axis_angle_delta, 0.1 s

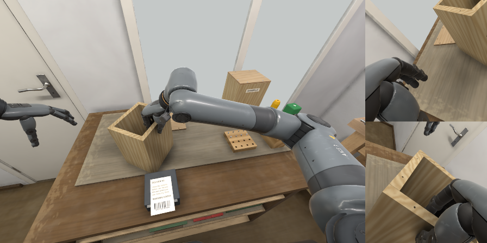R 488 41 214, 0 -1 -100, 56 83 0, 9, tips 15 33 123, 24 58 125, 6 59 125, -14 60 121. L 514 392 226, 1 0 -100, -79 62 -1, 96, tips 17 13 122, 29 -106 123, 6 -107 125, -18 -107 121. Base. Head -8 43. Camera 133 -11 574, 73 -10 -68, -14 -99 0

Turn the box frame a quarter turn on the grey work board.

right position: -0.7 -0.2 0.3; rotation: 0.00 0.01 -1.00 8.0; gripper: 0.0; thumb: 0.8 4.4 -2.5; index: -0.2 -2.8 -1.5; middle: 0.0 -1.6 -0.8; ring: 0.1 -0.7 -0.3
left position: -0.1 0.0 0.0; rotation: 0.40 -0.91 0.02 0.1; thumb: 0.0 0.0 0.0; index: 0.0 0.0 0.1; middle: 0.0 0.0 0.1; ring: 0.0 0.1 0.0
